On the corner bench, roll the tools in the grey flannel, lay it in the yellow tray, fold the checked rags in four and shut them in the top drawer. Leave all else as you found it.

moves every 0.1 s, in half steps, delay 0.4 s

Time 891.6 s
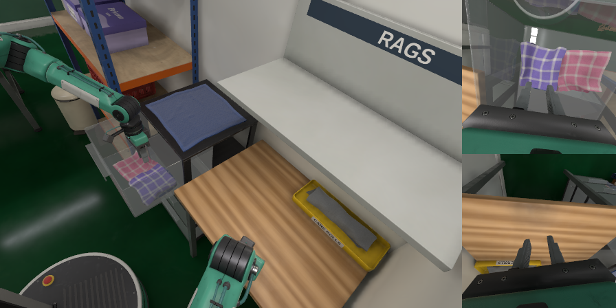C549 R526668301523591535416500555032e473618198 L433684392513598485436520574029e340604424

L447460489515498497495
L441476479514500496500
L433488473514500496496
L430492469515500494500
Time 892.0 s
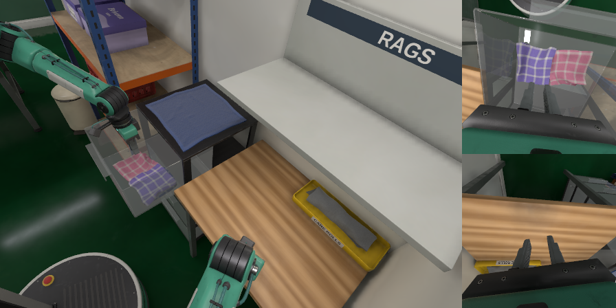C549 R526667301523591535416500555032e473618198 L426673393514599495435513575019e335597427

L430494466515500494500
L430496466515500494500e470480500
L433498468515498494490
L436502467515498493500
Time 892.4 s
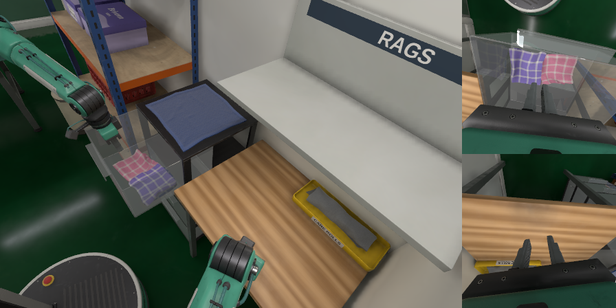C549 R526668301523591535416500555032e473618198 L415668390516599504435507576010e326591428

L439512466517500489500
L445524468519500481500
L458536473520500477500
L472546480520500477500
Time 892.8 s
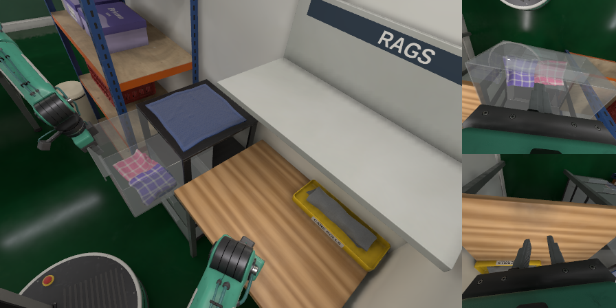C549 R526668301523591535416500555032e473618198 L401668383521597515435502576000e319587428

L485548490518500480500
L494542494512500486500
L499528497507500492500
hold
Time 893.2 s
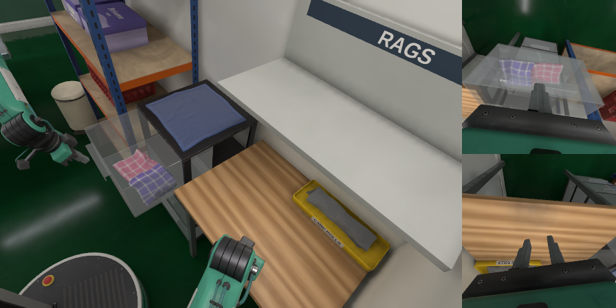C549 R526667301523591535416500555032e473618198 L389674376534590529435500576000e313590425

hold
hold
L506498506
L514498512
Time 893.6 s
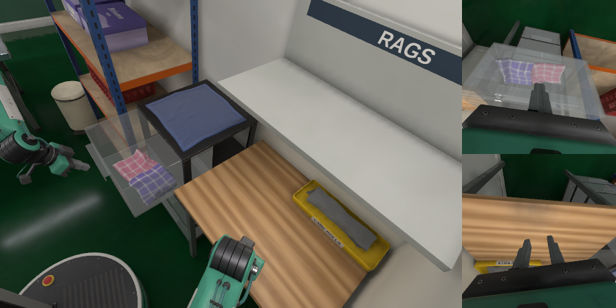C549 R526668301523591535416500555032e473618198 L389682376541584536435500576000e310597420

L516498516
L518498517
L522500519
L527500522
L533500527
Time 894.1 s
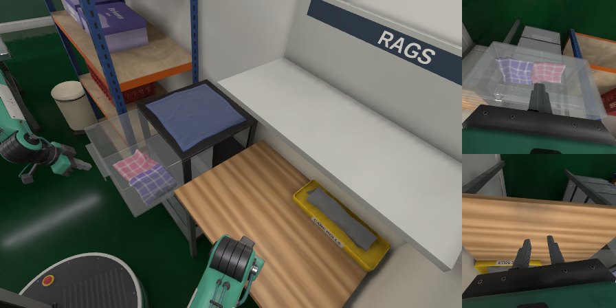C549 R526667301523591535416500555032e473618198 L389682376541584535435500576000e311597420

L539498533e522496510
L543498537
L545498538
L545498538
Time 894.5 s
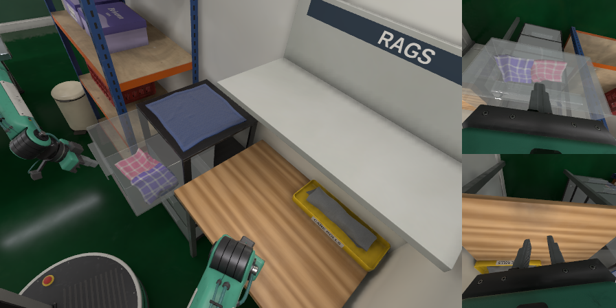C549 R526667301523591535416500555032e473618198 L394682381541584535435500576000e313597421

L543498537
L544496540
L544496540
L544498540
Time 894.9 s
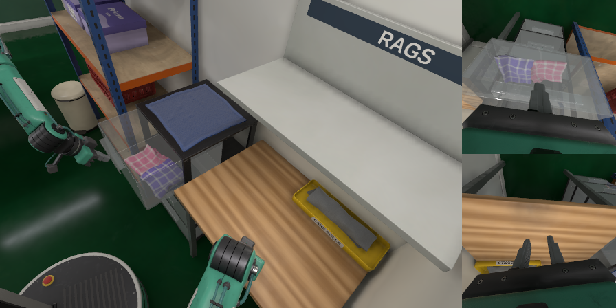C549 R526668301523591535416500555032e473618198 L403682388541584535435500576000e316596423

L545498538
L543498537e526502507
L543498537
L542498536
